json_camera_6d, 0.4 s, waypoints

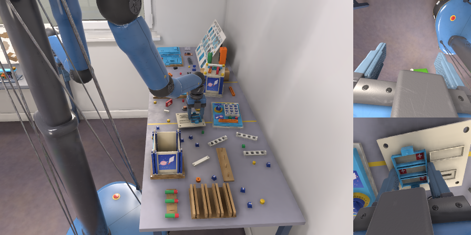R 101 -7 1365, 0 80 60, -99 7 -9, 55. L -619 -231 1394, 0 80 60, 65 46 -61, 94. Base. Camera 846, 0 -80 -60
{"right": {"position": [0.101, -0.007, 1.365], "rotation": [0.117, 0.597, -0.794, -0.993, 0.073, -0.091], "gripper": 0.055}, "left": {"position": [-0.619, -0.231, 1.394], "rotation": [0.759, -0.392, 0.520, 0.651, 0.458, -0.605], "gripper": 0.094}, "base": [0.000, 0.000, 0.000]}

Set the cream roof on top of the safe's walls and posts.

{"right": {"position": [0.062, -0.052, 1.255], "rotation": [0.518, 0.513, -0.685, -0.856, 0.309, -0.416], "gripper": 0.044}, "left": {"position": [-0.620, -0.231, 1.394], "rotation": [0.759, -0.393, 0.519, 0.651, 0.458, -0.605], "gripper": 0.094}, "base": [0.000, 0.000, 0.000]}
